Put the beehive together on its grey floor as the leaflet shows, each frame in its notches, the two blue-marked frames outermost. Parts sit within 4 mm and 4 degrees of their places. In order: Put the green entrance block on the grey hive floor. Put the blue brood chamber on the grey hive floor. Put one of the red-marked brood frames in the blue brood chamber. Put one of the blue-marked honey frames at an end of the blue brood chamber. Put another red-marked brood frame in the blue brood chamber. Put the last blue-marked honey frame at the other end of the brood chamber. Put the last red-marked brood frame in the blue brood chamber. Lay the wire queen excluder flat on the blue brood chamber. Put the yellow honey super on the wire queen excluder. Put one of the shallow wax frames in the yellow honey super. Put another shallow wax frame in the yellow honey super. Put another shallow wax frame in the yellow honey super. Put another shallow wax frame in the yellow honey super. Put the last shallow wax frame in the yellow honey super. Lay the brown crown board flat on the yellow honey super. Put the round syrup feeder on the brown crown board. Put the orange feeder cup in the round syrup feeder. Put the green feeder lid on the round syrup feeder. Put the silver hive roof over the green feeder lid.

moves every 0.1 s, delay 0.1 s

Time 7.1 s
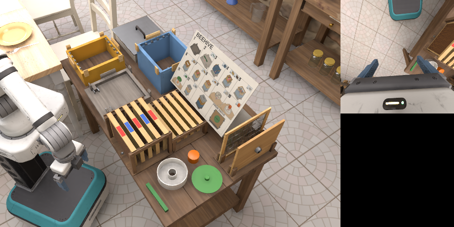C553 R421746371500600500539500592110e362637424

hold
B504500503
B513500511
B522500521
B526501528
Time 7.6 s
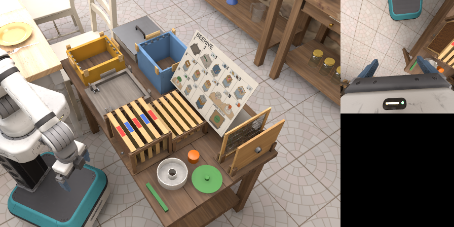C553 R424746370500600500538500592110e365637423

B521500528
R499499501 B511501519
B504502516
R498499500 B502503522
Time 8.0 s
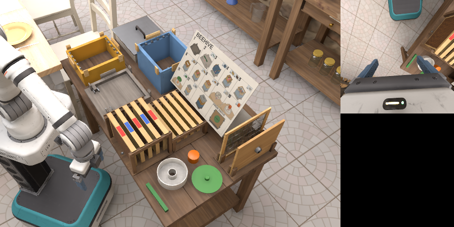C553 R435746372500600500534500594110e373637421

R500500500 B503503535
B504503549
R500500501 B506503563
B507504576
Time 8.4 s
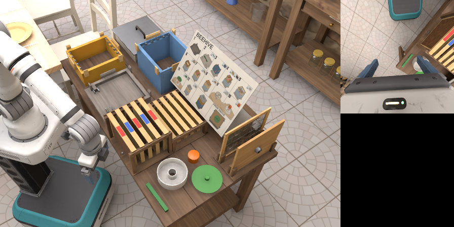C553 R441746378500600500527500596110e376637423

R501500501 B508505588
B509506597
B510507600
R501501501 B508508604
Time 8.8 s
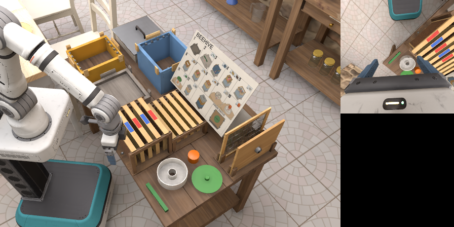C553 R455746398500600500508500600110e382637429

B508509606
B510513601
B510513594
B508512587
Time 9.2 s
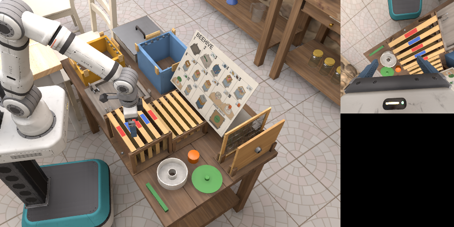C553 R467746429500600500483500599110e389637439

B507515578
B507518562
B504516550
R499499495 B502517541
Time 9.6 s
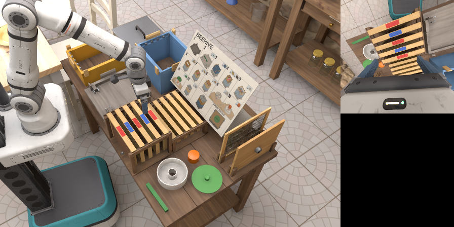C553 R472746454500600500463500593110e393637449

B501520526
B498520514
hold
hold
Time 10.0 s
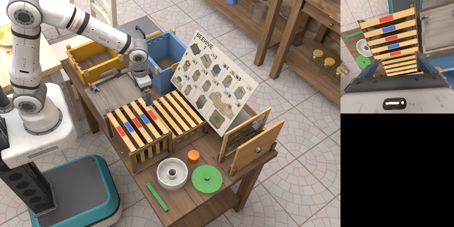C553 R473746460500600500458500591110e395637452

R500500500
hold
hold
R499499500
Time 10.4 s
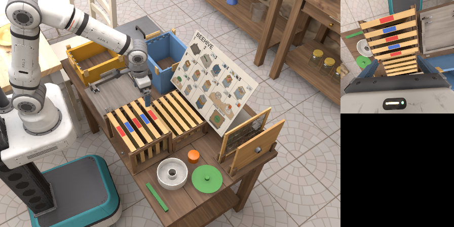C553 R473746460500600500458500591110e394637452

hold
hold
R501503495500502501460 B500500500
R503506488501505502460
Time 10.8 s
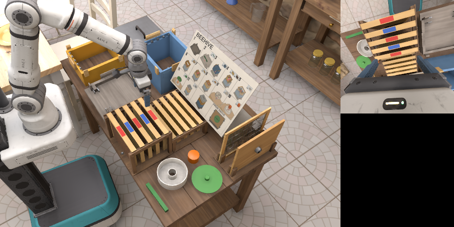C553 R473746460500600500458500591110e394637452

R506512478501510503460
R506515468501515504460
R508517462502518505460
R510518460502518505460
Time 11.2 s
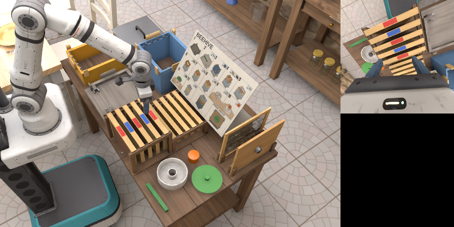C553 R475751450495600503474496596078e400639450

R510519459501518505460
R509519459501518505461
R509520460501519506500
R509521460501519506500
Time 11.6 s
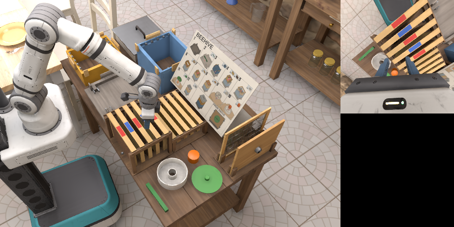C553 R478759433488599508500492600042e410644442

R508523461501519505500
R507525463501519505500
R506528464501519505500
R505530466501518505500
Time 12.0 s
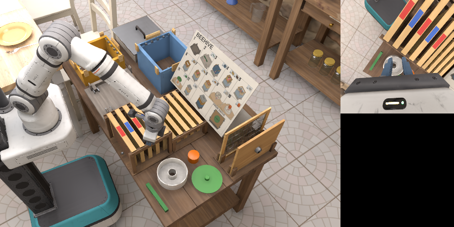C553 R482769417483598514528491596026e420652432

R504532467501518505500
R503534468501519506500
R502536469501519506500
R502537471501518505500
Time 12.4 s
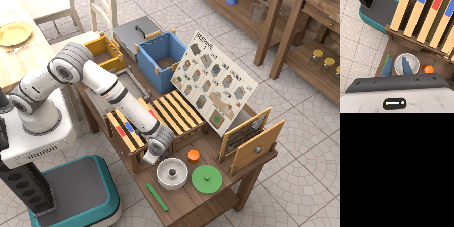C553 R483783403480596521553493584026e430663421

R502538473500518505500
R501539474500518505500
R500537476500517505500
R500531480501514504500
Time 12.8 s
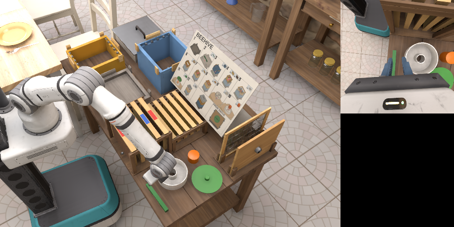C553 R483799392478594527574497568026e437677410

R500519488500509502500
R500509495500504501500
R500502499
R500501499
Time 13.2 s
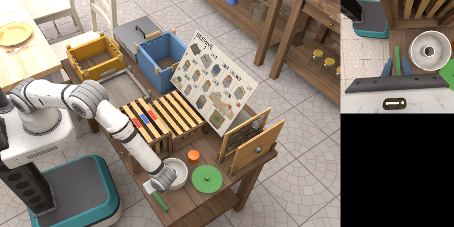C553 R483806388478593531581500559026e439685404

hold
hold
hold
R500506500
R500514500
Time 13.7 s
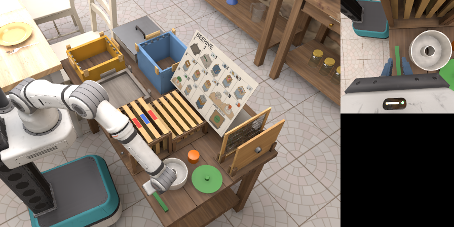C553 R483806387478593530581500559026e439686403

R501525500
R501531499499501500500
R500530500
R500523500
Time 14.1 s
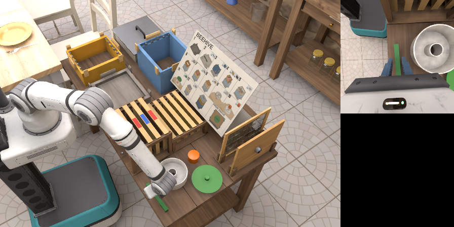C553 R483817387478593530581500558026e442692402

R500517500
R500514500
R500508500
hold
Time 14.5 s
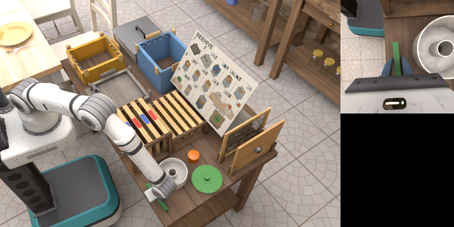C553 R483824387478593530581500558026e444698401

hold
R500499500500500500481
hold
hold
hold
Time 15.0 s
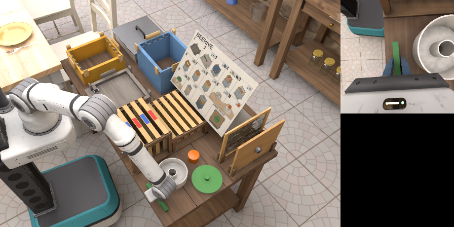C553 R483824387478593530581500558016e444698401

hold
hold
R500493499
R500483500
R499468501
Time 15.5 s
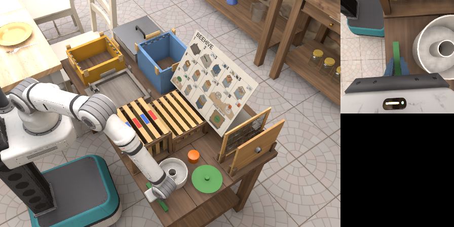C553 R483823387478593530581500558015e444698401

R498456503
R498448504
R497445507
R496444511
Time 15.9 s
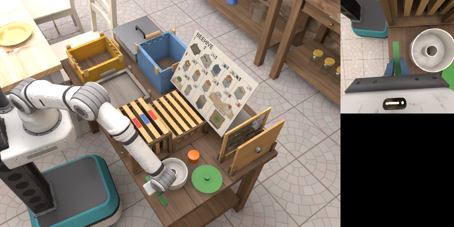C553 R483807388479593530581500558015e439685404

R494445516
R490448521
R487452526501501501500
R483460534
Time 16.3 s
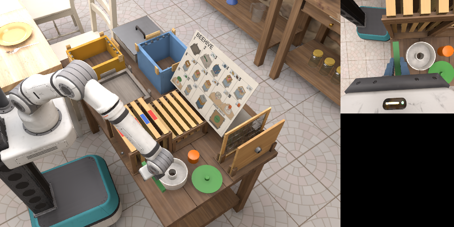C553 R481784394479593530581500558015e431669411

R480468540
R476478545500501500500
R474486548
R472494549
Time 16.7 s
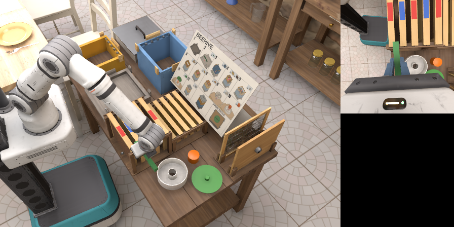C553 R473771410479593530582500557015e421655422

R472498549
R472501549
R471502549
R471502549
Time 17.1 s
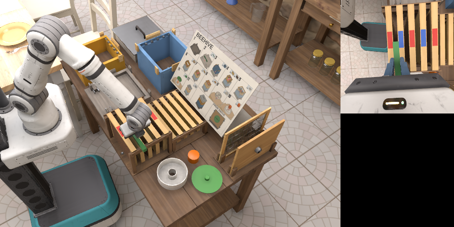C553 R461769430479593530582500557015e412647433

R471502549501501500500
R471503548
R470503548
R470502548
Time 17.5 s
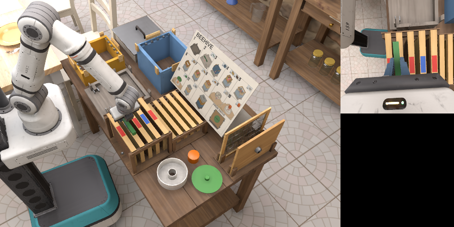C553 R450770451479593530583500556015e405642442

R470502549
R470502549
R470502548
R470503548
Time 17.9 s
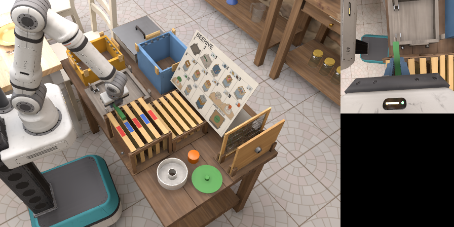C553 R437771471479593530583500556015e398639451

R470503548502501500500
R470503549
R470503548
R469503548
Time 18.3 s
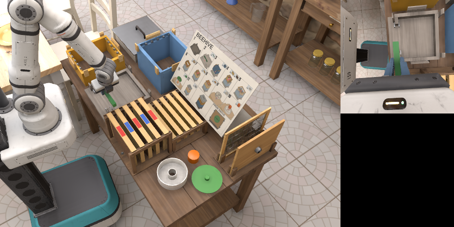C553 R425773491480593531583500556015e392637459

R470504547501501500500
R474504542
R479504534
R488509521
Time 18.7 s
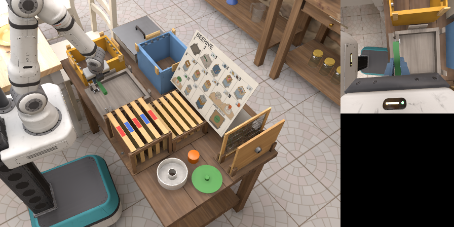C553 R413775510480593531584500555015e389637467

R496518510
R500533503
R501545501
R501548500
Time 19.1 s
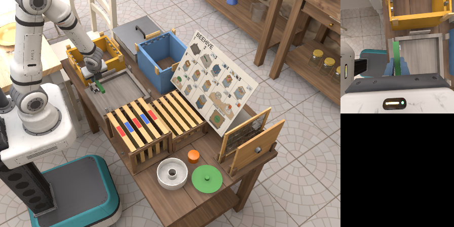C553 R409782516480593531584500555015e395641475

R501541500
R500526500
R500512500500500500500
R500504500
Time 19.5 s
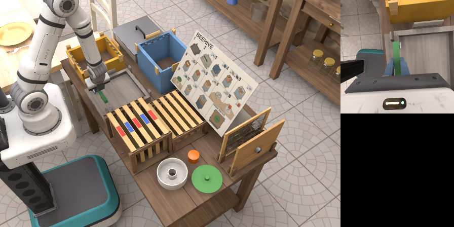C553 R409799516480593531584500555015e410652487

hold
hold
hold
hold
R501503500501500501500
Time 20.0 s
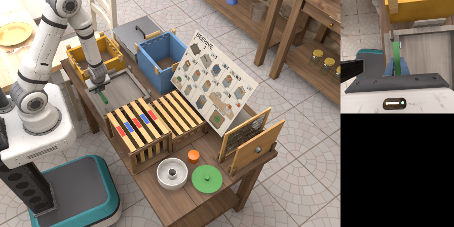C553 R409800516480593531584500555015e411653488

R501508500503500501500
R502513500504500502500
R501515500504500503500
R501514500503500502500
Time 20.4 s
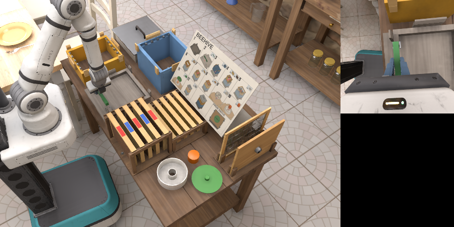C553 R410803516478591534584500555015e415657489

R500511500
R501506499
R502503498
R502505498498500499500
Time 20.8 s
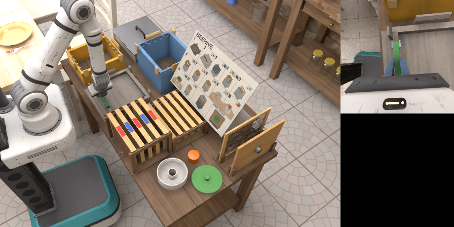C553 R410808516476590537584500555015e420662491

R500509499496500498500
R499512500495500497500
R499512500496500498500
R500508500
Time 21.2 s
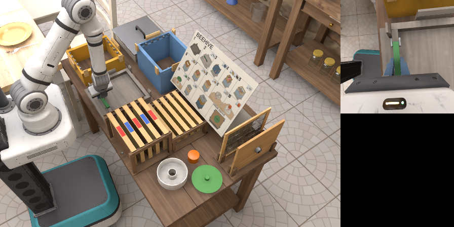C553 R410811515478592533584500555015e421664494

hold
hold
R500500500
hold
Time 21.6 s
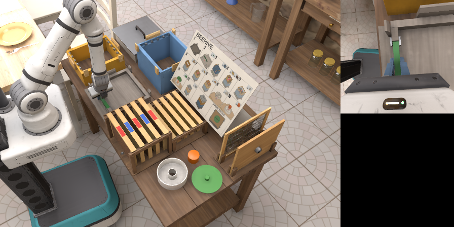C553 R410813515479593531584500555015e421665496

hold
hold
R500500500500500500513
hold
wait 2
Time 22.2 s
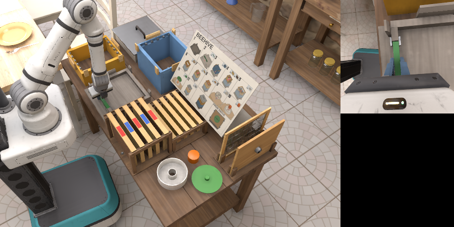C553 R410813515479593531584500555019e421665495

hold
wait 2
R501496498
R502490496
R505482494
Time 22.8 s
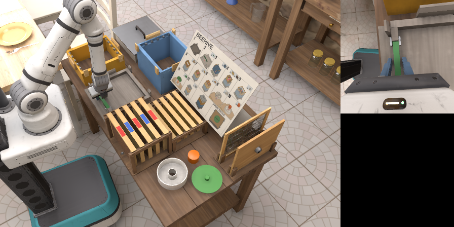C553 R411813515479593531584501555028e421665495

R508475494
R517475505
R525479518501500500508
R533482528
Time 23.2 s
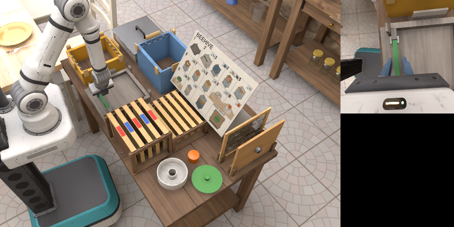C553 R414804514479593532584500555028e416657488

R537482531
R539480531
R539479530498500499500
R539478529497500498500
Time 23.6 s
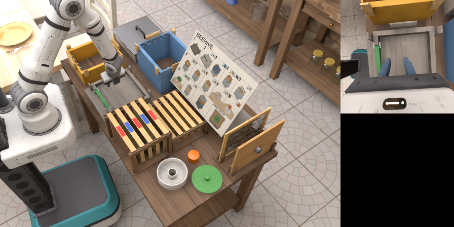C553 R429796526479592532584500555036e414655487

R539477528496501497500
R538477528495501497500
R538477528494501496500
R538476528493500494500
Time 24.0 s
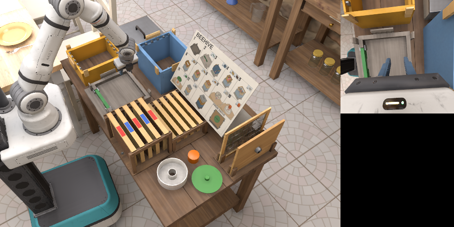C553 R445786538482595527584500555036e413655488

R538474527491500493500
R537474527490501493500
R536475528489501492500
R533476526489501492500
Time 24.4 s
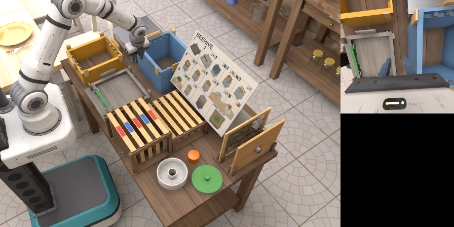C553 R461776549490598515584500554036e414658493

R528479522490501493500
R518486514493501495500
R509493507
R503497503499500499500
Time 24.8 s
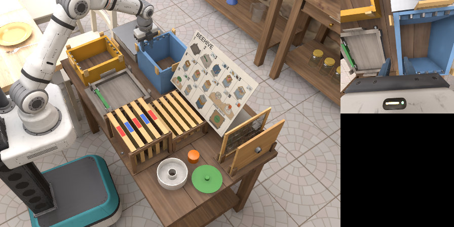C553 R473768558499600501585500553036e415663500

hold
hold
hold
hold
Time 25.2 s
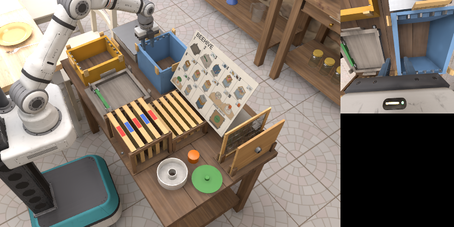C553 R474767558500600500585500553036e415664501

R500506500
R500514500
R500526500500499500500
R501535500
R500537499
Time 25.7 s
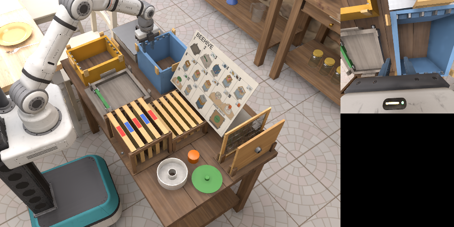C553 R474773559500600500584500554036e417666502

R500533500
R500527500
R500526500
R500525500
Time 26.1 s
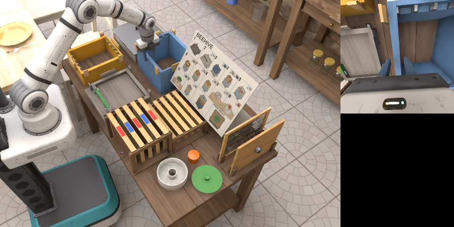C553 R474787558500600500584500554036e420672505

R500525500
R500521500
R500516500
R500508500
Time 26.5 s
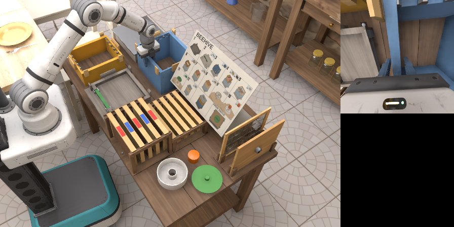C553 R474797558500600500584500554036e423678508

hold
hold
R500500500500500500472
R500500500
hold
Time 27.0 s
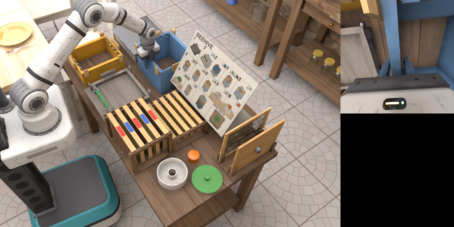C553 R474799558500600500584500554036e424679509

hold
hold
hold
hold
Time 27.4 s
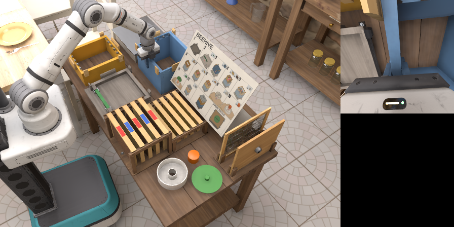C553 R474799558500600500584500554018e424679509

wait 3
R501495500
R501490500
R500481500
R500475500
